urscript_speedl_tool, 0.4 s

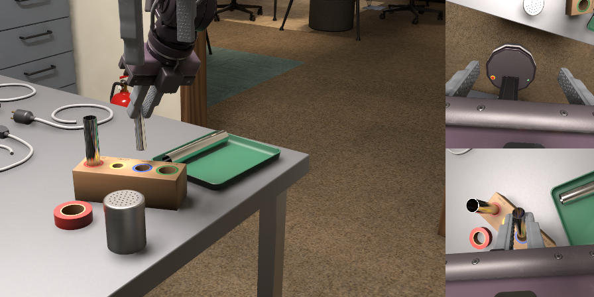R -133 338 955, -40 86 31, 81 18 56, 15. L -70 170 714, 0 100 0, 41 0 91, 110. Camera 482, 0 39 92, 100 0 0

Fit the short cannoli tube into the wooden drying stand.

speedl(in_tool([-0.013, -0.090, 0.048, 0.03, 0.44, -0.74]), a=5) # right
rq_move(255) # right
speedl(in_tool([0.000, 0.001, 0.000, 0.00, 0.00, 0.00]), a=5) # left
rq_move(0) # left
